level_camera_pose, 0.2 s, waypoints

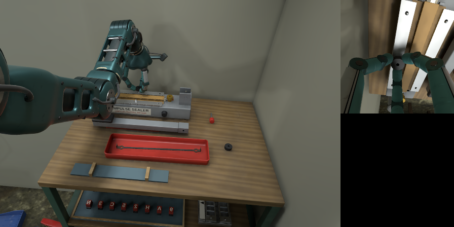R -100 488 755, 0 100 0, -41 0 -91, 20, tips 0 -17 153, 16 9 152, -16 9 152. Base. Camera 574, 2 63 78, 100 -4 0
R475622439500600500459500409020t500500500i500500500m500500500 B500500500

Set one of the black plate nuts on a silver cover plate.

R475623439500600501459501409005t500505498i493496497m506496497
